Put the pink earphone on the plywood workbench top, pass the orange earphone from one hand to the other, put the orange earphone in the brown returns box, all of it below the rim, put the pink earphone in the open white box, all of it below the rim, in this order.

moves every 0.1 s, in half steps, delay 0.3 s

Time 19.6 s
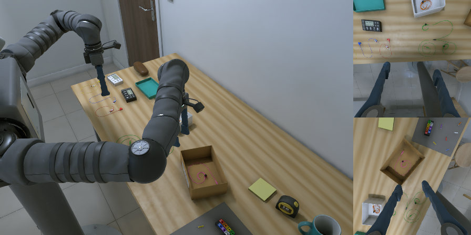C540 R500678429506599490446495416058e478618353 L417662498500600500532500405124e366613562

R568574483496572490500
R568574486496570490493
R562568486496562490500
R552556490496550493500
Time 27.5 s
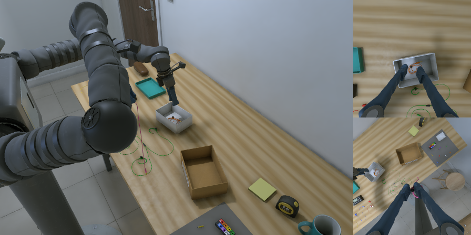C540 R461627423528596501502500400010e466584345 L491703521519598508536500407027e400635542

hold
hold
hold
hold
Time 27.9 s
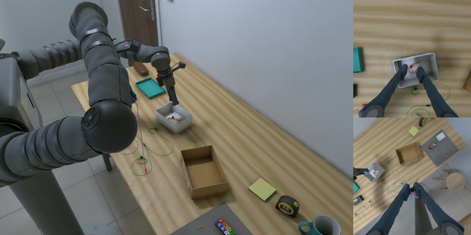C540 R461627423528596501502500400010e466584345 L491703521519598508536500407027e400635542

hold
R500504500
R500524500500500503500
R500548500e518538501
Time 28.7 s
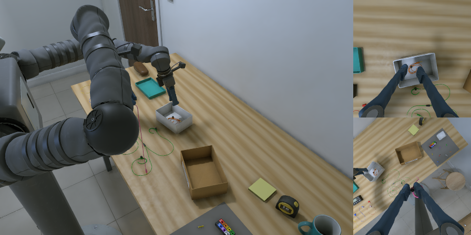C540 R461630423527596501502500400010e468586345 L491703521519598508536500407027e400635542

R517602472501500504500
R521600467
R523602472501500504500
R520604483499500504500e506572475
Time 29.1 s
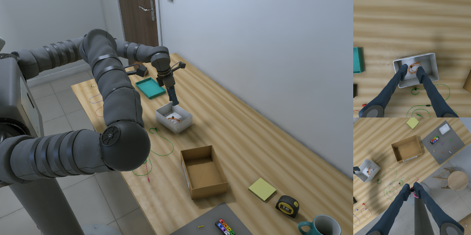C540 R462646421525597500502500400010e472598343 L491703521519598508536500407027e400635542

R518606499499500504500
R518606510500500503500
R521604518500500503500
R524604521501500504500
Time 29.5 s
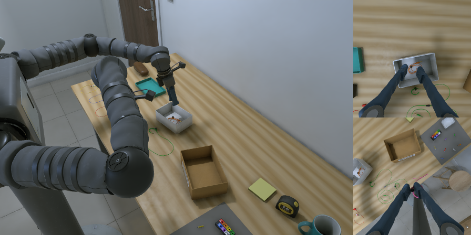C540 R465664417522598501502500400010e473609336 L491703520519598508536500407027e400635542

R527602524
R530602524
R533602521501500501500
R534600520
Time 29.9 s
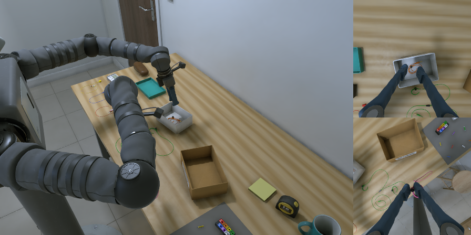C540 R469682419520598500502499400010e475620338 L491703520519598508536500407027e400635542

R537602514501500501500
R535600510e497560506
R528590506e494556503
R520578503
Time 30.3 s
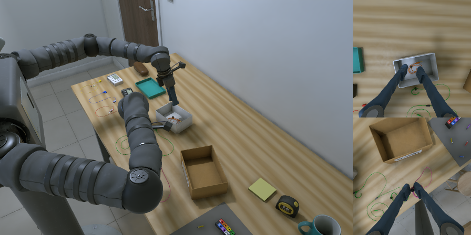C540 R474699423518598500502499400010e476629341 L491703521519598508536500407027e400634542

R513570501
R507564501
R504560501
R501552501500498500515
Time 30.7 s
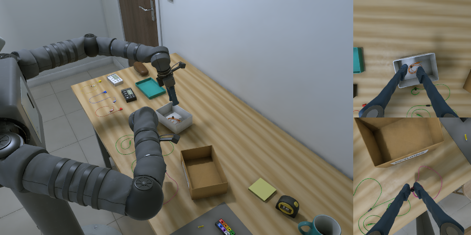C540 R479715425517598500502500400010e475639342 L491703520519598508536500407027e400634542

R500534500
R500518500
hold
hold
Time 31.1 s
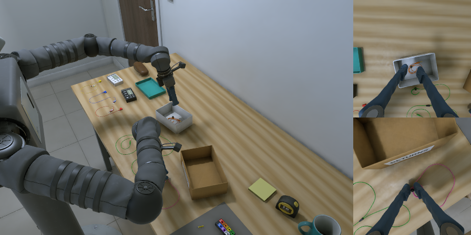C540 R480725425517598500502500400010e474644343 L491703521519598508536500407027e400634542

hold
hold
hold
hold
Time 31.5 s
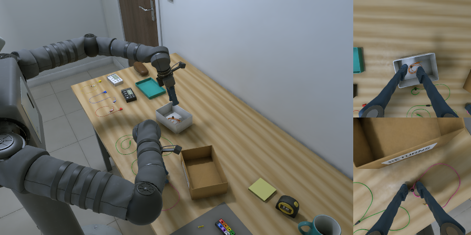C540 R480728425517598500503500400025e474645343 L491703521519598508536500407027e400634542

hold
hold
hold
hold
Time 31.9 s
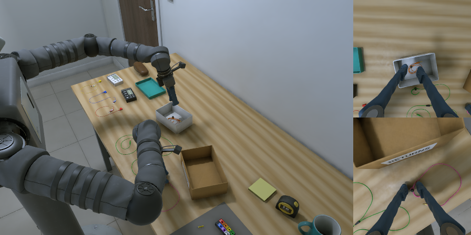C540 R480728425517598500503500400025e474645343 L491703521519598508536500407027e400635542

hold
R500480500 L499520499500492500509
R499458499 L496540499500482500500
R497436500 L492566497500470500500
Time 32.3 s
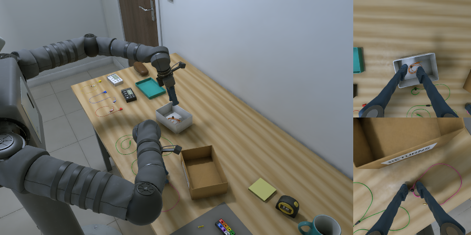C540 R480728425517598500503500400025e474645343 L491703521519598508536500407027e400635542

R497424500 L490580496500464500500
R499414501 L492578497500468500500
R501408501 L494570497500476500500
R501420499 L496558499501486499500
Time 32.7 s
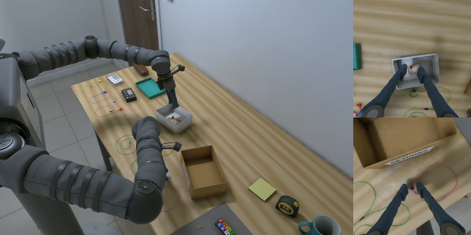C540 R480722425518598500502500400025e475642342 L491708520518598509544500410035e400637541

R501436499e501470496 L497550497501492499500
R501462499 L499544499
L500538500e497530492
L500526500
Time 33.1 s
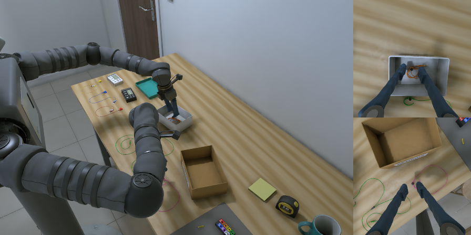C540 R480707425518598501503500400025e475634342 L490720520517598512558500418036e401644539

R501498501 L500514500
hold
L499506501500500500464
hold
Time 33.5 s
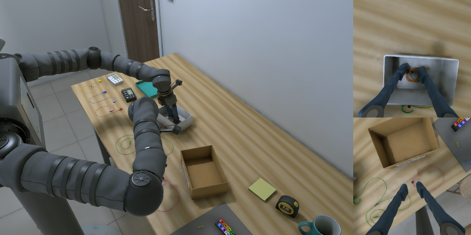C540 R480703424517598500503500400025e476632341 L490727520517598513559500419036e401649538

hold
hold
hold
hold
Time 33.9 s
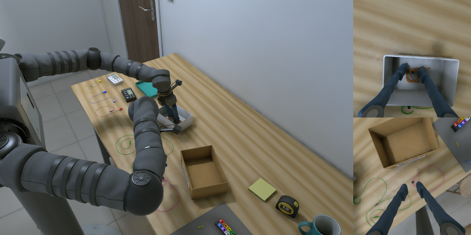C540 R480702425517598500502500400025e476632341 L490727520518598513559500419036e400649538

L499504501
hold
hold
hold
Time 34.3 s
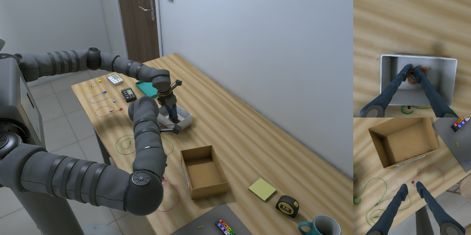C540 R480702425517598500502500400025e476632341 L490727520517598512559500419011e400649538

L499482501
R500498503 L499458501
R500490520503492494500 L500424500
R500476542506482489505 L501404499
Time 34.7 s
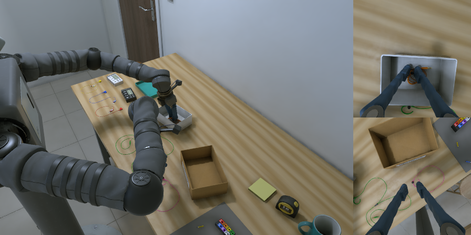C540 R480702425517598500503500400025e476632342 L490727520517598512559500419011e400649538

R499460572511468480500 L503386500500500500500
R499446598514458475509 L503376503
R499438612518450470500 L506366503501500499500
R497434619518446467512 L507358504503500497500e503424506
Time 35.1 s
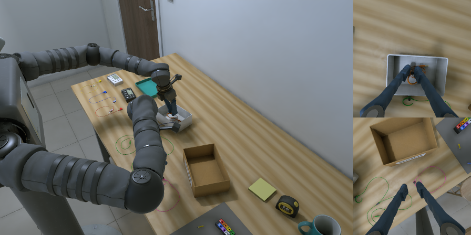C540 R481702426519598501505501400025e476631343 L489719520517598513559500419011e400643540

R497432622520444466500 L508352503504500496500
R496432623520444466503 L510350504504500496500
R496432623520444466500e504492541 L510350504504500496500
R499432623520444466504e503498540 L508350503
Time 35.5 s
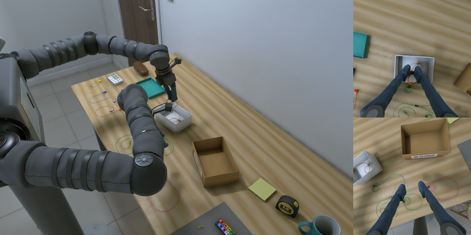C540 R480691445532593518533507406037e478627352 L490695520519597513559500419011e401630542

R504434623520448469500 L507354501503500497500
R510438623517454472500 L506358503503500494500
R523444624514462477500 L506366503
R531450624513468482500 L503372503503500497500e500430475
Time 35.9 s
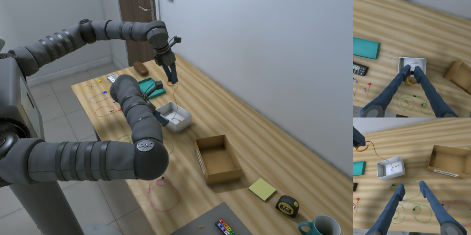C540 R480680466540582540563506423044e479624360 L492670521521596516559500419011e401616541

R543460619510478487500 L503378500503500497500
R550468609507486493500 L500386500
R547476589504492496500 L500404500
R538484566e492482551 L500426500501500499500
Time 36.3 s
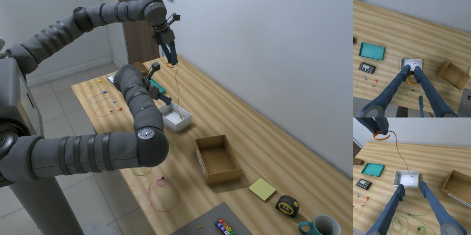C540 R483670487540573556581501441044e479623370 L493646521524596517559500419011e401602538

R524494538e493480530 L500456500
L500478500501500499500
hold
R503500500
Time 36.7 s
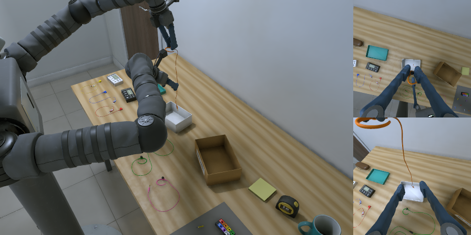C540 R490665503538570560585500447044e477622381 L493629521524595518559500419011e401592533

hold
hold
hold
hold
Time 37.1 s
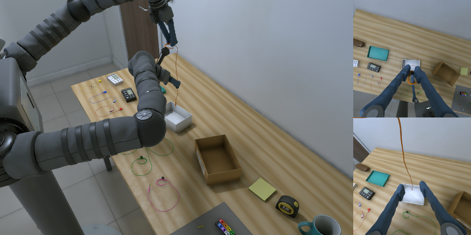C540 R491665505538570561585500447044e477620383 L493626521525595518559500419011e401591532

hold
hold
hold
hold
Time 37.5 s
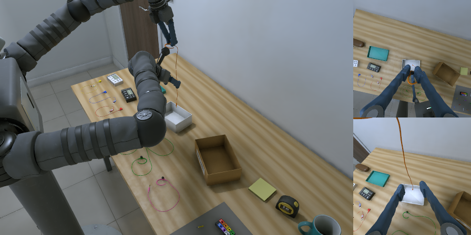C540 R491665505538570561585500447044e477620383 L493626521525595518559500419011e401591532

hold
hold
hold
hold
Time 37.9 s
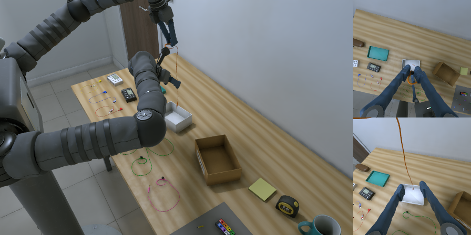C540 R491665505538570561584500447044e477620383 L493626521525595518559500419011e401591532

hold
hold
hold
hold
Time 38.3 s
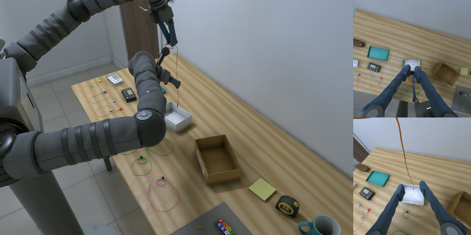C540 R491665505538570561584500447044e477620383 L493626521525595518559500419011e401591532

hold
hold
hold
hold
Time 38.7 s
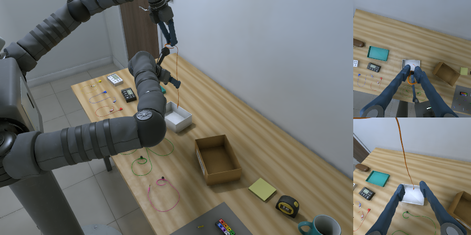C540 R491665505538570561584500446044e477620383 L493626521525595518559500419011e401591532

hold
hold
hold
hold
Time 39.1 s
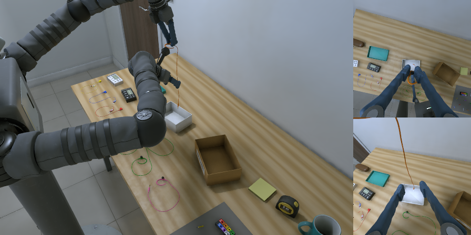C540 R491665505538570561584500447044e477620383 L493626521525595518559500419011e401591532

hold
hold
hold
hold
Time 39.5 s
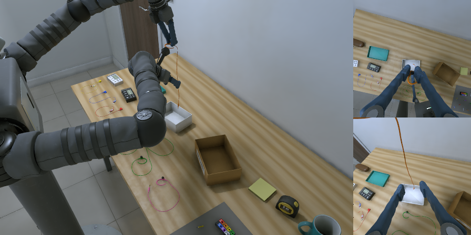C540 R491665505538570561584500447044e477620383 L493626521525595518559500419011e401591532

hold
hold
R509506514500500500496
R517514531500500500491
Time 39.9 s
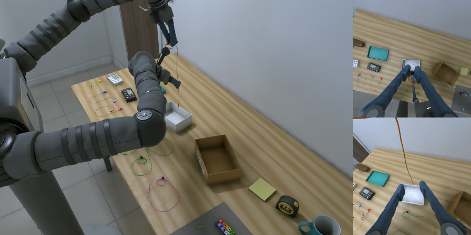C540 R491665505538570561584500447044e477620383 L493626521525595518559500419011e401591532

R524520547
R527522552500500500490
R527520549
R523518542
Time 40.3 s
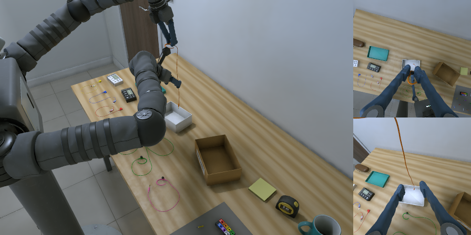C540 R492665506538570561584500446044e477621385 L493626521525595518559500419011e401591532

R516512527
hold
hold
R501500501501500499468
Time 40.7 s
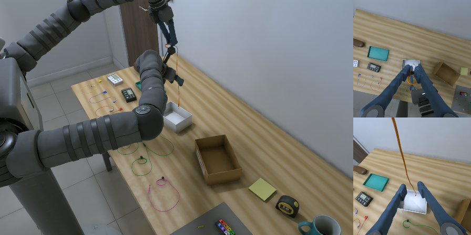C540 R497669515538570560585500447032e475623393 L493626521525595518559500419011e401591532

hold
hold
hold
hold
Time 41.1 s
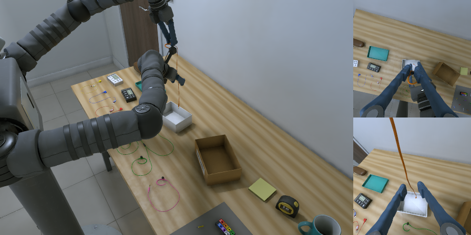C540 R498670517538570561585500447032e474624394 L493626521525595518559500419011e401591532

hold
hold
hold
R500490500 L492514514
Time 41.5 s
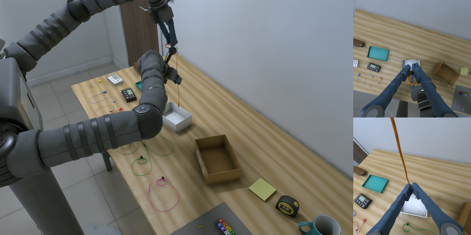C540 R498670517538569561585500447000e474624394 L493626521525595518559500419011e401591532

R500482500 L482528530
R499474501 L469548551499500501500
R499474501 L462562564
R500474500 L459578567500500500500
